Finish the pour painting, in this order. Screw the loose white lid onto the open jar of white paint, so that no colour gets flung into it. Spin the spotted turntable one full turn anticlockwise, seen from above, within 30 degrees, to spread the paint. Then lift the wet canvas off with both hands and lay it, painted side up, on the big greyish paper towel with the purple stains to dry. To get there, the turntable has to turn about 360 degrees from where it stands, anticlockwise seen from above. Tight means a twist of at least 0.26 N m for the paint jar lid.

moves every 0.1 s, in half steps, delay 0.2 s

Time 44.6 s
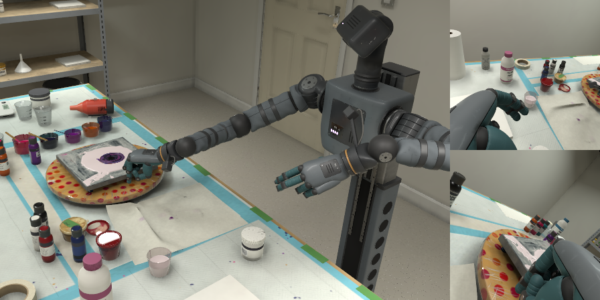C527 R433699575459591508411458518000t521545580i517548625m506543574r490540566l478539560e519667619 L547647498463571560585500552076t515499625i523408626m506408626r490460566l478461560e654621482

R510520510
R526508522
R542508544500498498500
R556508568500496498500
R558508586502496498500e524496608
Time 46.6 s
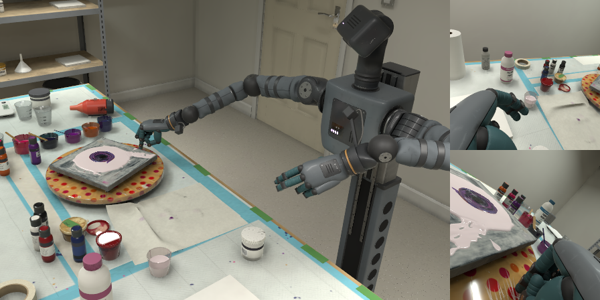C527 R430704648458591501409458504000t521545580i517549625m506543574r490540566l478539560e533649668 L547647498463571560585500552076t515499625i523408626m506408626r490460566l478461560e653621482

R492498508i500498499
R500486504
R502462502500500500500
R504434498
R508430484
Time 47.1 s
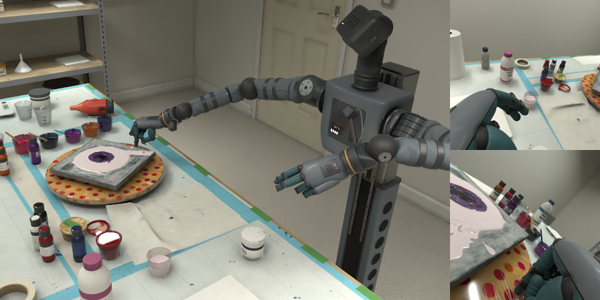C527 R425703651458591502409458503000t521544580i518545624m506543574r490540566l478539560e530651665 L547647499463571560585500552076t515499625i523408626m506408626r490460566l478461560e653621482

R512446462500502500500
R514470440500504500500
R518488420500506500500
R522496408500506500500e484526476
R522498406500506500500e480530468
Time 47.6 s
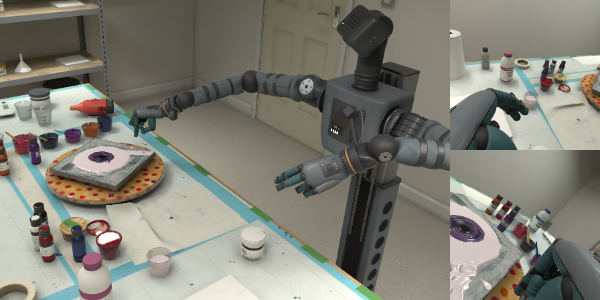C527 R428690638458591503409458506000t521544580i518545623m506543574r490540566l478539560e530646666 L547646499463571560585500552076t515499625i523408626m506408626r490460566l478461560e653621482

R522498406500506502500e478532462
R522500406500504500500e476536454
R522500404500504500500
R522500406500506500500
R522500406500506500500
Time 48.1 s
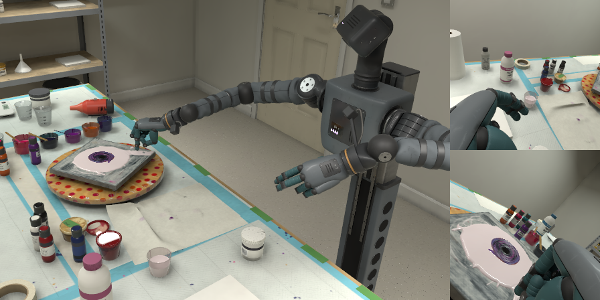C527 R433689612458591505410458510000t521544580i518545623m506543574r490540566l478539560e524655655 L547646499463571560585500552076t515499625i523408626m506408626r490460566l478461560e653621482

R522500406500506500500
R522500408500506500500
R522500408500506500500
R518500428
R510498468
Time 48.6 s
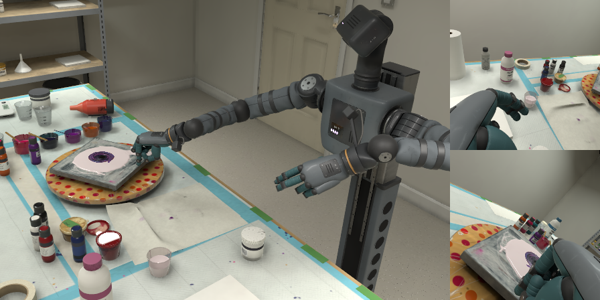C527 R439690586459591507411458516000t521544580i518545623m506543574r490540566l478539560e519663635 L547646498463571560585500552076t515499625i523408626m506408626r490460566l478461560e653621482

R504498496
hold
hold
L502500502
hold
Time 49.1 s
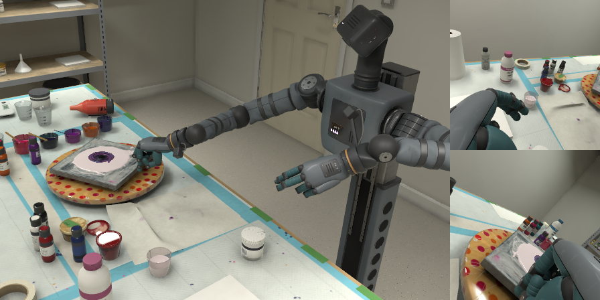C527 R440690581459591507411458516000t521544580i518545623m506543574r490540566l478539560e519664631 L547646498463571560585500552076t515499625i523408626m506408626r490460566l478461560e654621482

R500500504
hold
hold
hold
R502526500
R502552500
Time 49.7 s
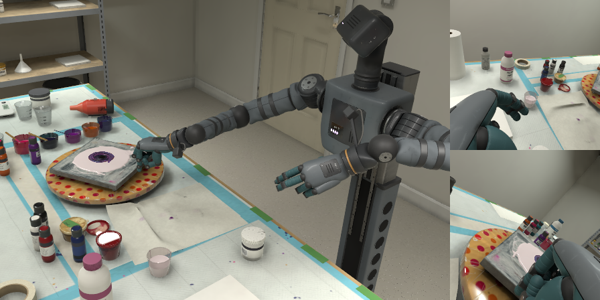C527 R439690582459591507411458516000t521544580i518545623m506543574r490540566l478539560e519664631 L547647499463571560585500552076t515499625i523408626m506408626r490460566l478461560e654621482

R502560502e506514492
R502552502
R502538502
R506528504
R514514516
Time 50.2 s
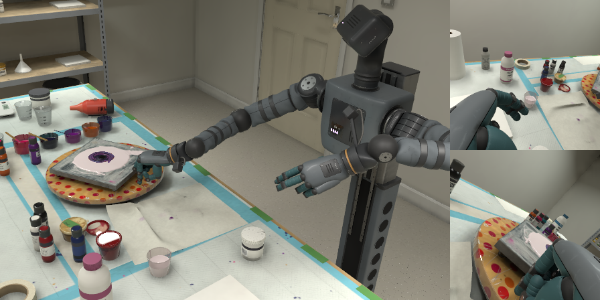C527 R439704582459591508411458516000t521544580i518545623m506543574r490540566l478539560e521668631 L547647499463571560585500552076t515499625i523408626m506408626r490460566l478461560e654621482

R528508536i500501500
R538508564500496498500
R542508586500494498500
R538508600502496498500
R528508604502496498500i499504501e526446594
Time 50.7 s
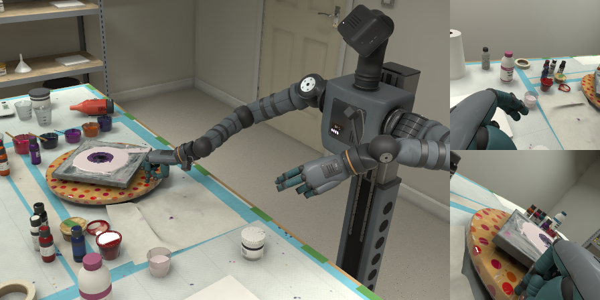C527 R447704594457590506411457514000t520544580i518545623m506543574r490540566l478539560e525667646 L548647498463571560585500552076t515499625i523408626m506408626r490460566l478461560e654621482

R514508606500494498500
R502508606500494498500i499502501
R488508604500494498500i500502501
R476508602i499504501
R462508598502496498500
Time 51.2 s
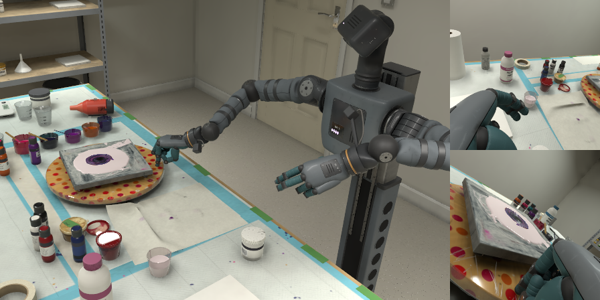C527 R449704619457590504410457510000t521544580i517547624m506543574r490540566l478539560e531653665 L548646499463571560585501552076t515499625i523408626m506408626r490460566l478461560e653621482

R450508592502494498500
R440508584500494498500i499504501
R432508576500496498500i500502501
R432508560500496498500
R434510546500496498500
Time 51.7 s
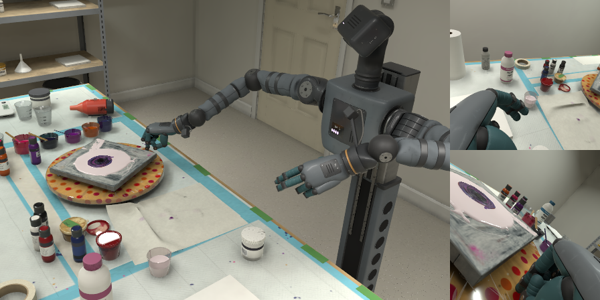C527 R433705645458591502410458505000t521544580i517551625m506543574r490540566l478539560e533646668 L547647498463571560585500552076t515499625i523408626m506408626r490460566l478461560e653621482

R446510532502496500500i500498499
R462508520
R472510514502498498500
R476506512i501494498
R482506510502500500500i501492498
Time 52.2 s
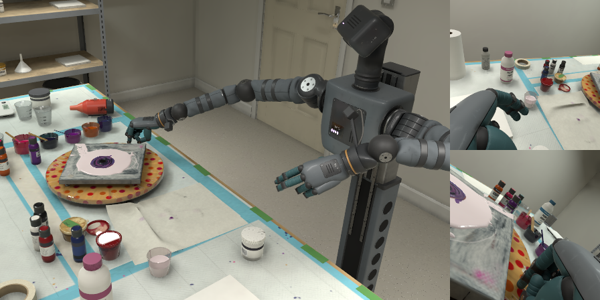C527 R420705652458591500409458502000t521544580i516556627m506543574r490540566l478539560e525651658 L547647498463571560585500552076t515499625i523408626m506408626r490460566l478461560e653621482

R490502508i501492498
R498488506i501493498
R502466502
R504438498i500496499
R506430486i500501500
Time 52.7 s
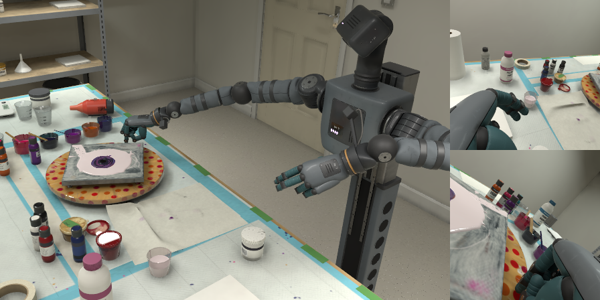C527 R416702654458591501409458502000t521544580i517547624m506543574r490540566l478539560e523650655 L547647499463571560585500552076t515499625i523408626m506408626r490460566l478461560e653621482

R508444464500502500500
R510464440500504500500
R510484418500506500500e492496490
R512496406500506500500
R512496400500506502500
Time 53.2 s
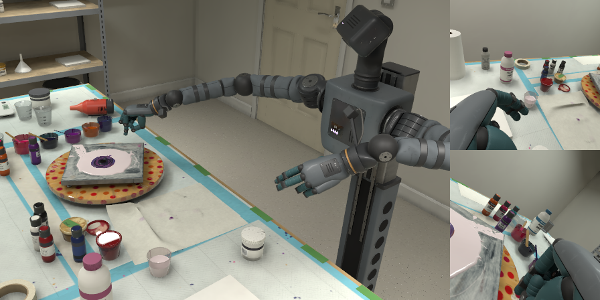C527 R418690642458591502409458504000t521544580i518546624m506543574r490540566l478539560e524645659 L547646499463571560585500552076t515499625i523408626m506408626r490460566l478461560e653621482

R514498402500508500500
R514500402500508500500
R512498402500506500500
R512498402500506500500
R512500402500506500500
